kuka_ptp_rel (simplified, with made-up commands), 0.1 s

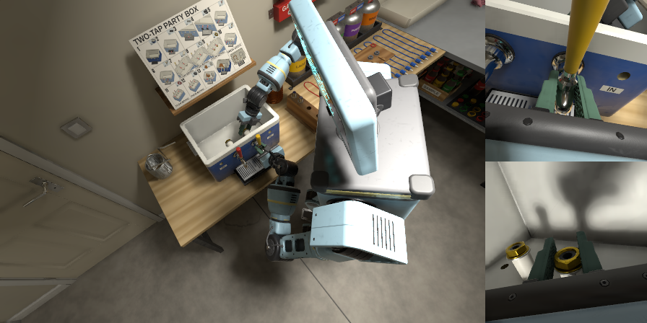R joints 108 60 -117 117 72 -40 -72, 464 -230 147, 36 35 -86, -60 -62 -50, 30. L joints 44 11 -79 117 -16 -62 -129, 363 -144 163, 69 -63 -36, -68 -73 -2, 23. Torso joints 496. Base. Camera 175 386 1079, 24 -42 -87, -96 -22 -16

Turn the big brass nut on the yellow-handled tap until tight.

R: PTP_REL {A1 0.66, A2 -1.06, A3 -0.17, A4 -0.68, A5 1.93, A6 -1.86, A7 -1.00}
R: GRIP(0.3)
L: GRIP(0.0)
